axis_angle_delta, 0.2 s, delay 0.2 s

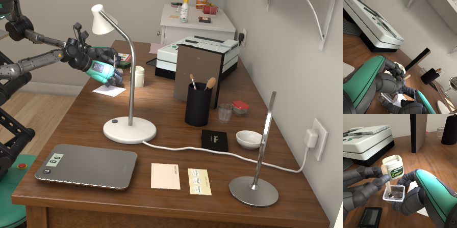R 509 46 19, 21 68 -70, 96 -28 2, 32, tips 15 21 124, 24 67 125, 7 68 125, -10 43 56, -22 42 51. L 508 68 90, 55 -82 -16, -84 -55 -6, 0, tips 15 -42 124, 24 -54 125, 7 -54 125, -11 -43 56, -22 -42 51. Base. Camera 737 -1382 529, 1 91 -41, 100 3 9

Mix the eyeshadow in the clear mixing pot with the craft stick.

right position: 0.0 0.0 0.0; gripper: 1.7; thumb: 0.1 2.1 -0.5; index: -0.1 -1.0 -0.3; middle: -0.1 -1.0 -0.3; ring: 0.0 -0.1 0.1; little: 0.0 0.0 0.0
left position: 0.2 0.2 -0.3; rotation: 0.54 -0.84 -0.03 2.4; thumb: 0.0 -1.6 -0.6; index: -0.2 0.7 -0.3; middle: -0.1 0.9 -0.4; ring: 0.0 0.0 0.0; little: 0.0 0.0 0.0
base: 0.0 0.0 0.0
